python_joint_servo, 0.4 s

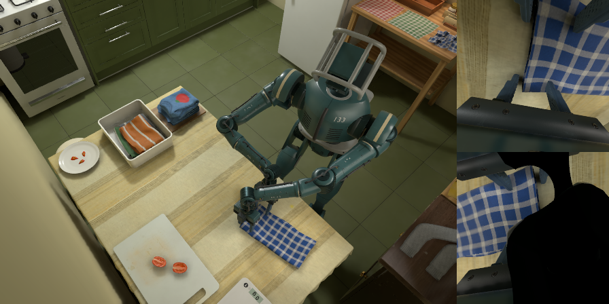R joints 64 29 -89 108 42 -78 87, 455 -51 779, 39 9 -91, -4 -99 -11, 56. L joints 78 -15 -101 35 79 -76 -132, 561 -64 777, 13 11 -99, 9 99 12, 56. Torso joints 346. Base. Camera 1090 219 2180, -47 -34 -82, -59 80 1
right.servo_j([1.109, 0.501, -1.548, 1.883, 0.733, -1.357, 1.514])
right.gripper.move(0.056)
left.servo_j([1.354, -0.264, -1.754, 0.611, 1.377, -1.332, -2.304])
left.gripper.move(0.056)
torso.move(0.346)
base.move(0.000, 0.000, 0.000)

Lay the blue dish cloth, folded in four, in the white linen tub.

right.servo_j([1.108, 0.489, -1.548, 1.876, 0.730, -1.360, 1.516])
right.gripper.move(0.051)
left.servo_j([1.351, -0.259, -1.759, 0.615, 1.372, -1.333, -2.303])
left.gripper.move(0.050)
